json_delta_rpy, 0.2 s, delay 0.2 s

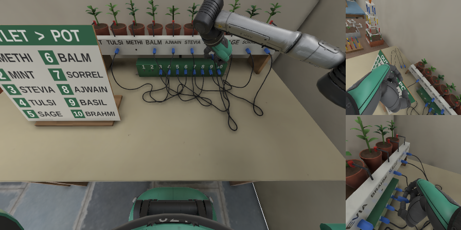R 653 -163 129, 45 14 -88, 4 -99 -13, 2, tips 18 35 105, 18 59 108, 7 45 62, -10 43 55, -22 42 50. L 479 286 414, 59 -48 -65, -40 -87 28, 14, tips 17 -26 106, 17 -68 108, 6 -43 74, -10 -40 66, -21 -39 59. Base. Head 0 43. Camera 172 1 408, 57 0 -82, 0 -100 0

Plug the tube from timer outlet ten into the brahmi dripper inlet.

{"right": {"position": {"x": 0.4, "y": 0.1, "z": -0.7}, "grip": 0.00, "thumb": {"thumb_x": 0.1, "thumb_y": -2.4, "thumb_z": 1.5}, "index": {"index_x": -0.5, "index_y": 2.3, "index_z": 2.1}}, "left": {"grip": 0.16}}
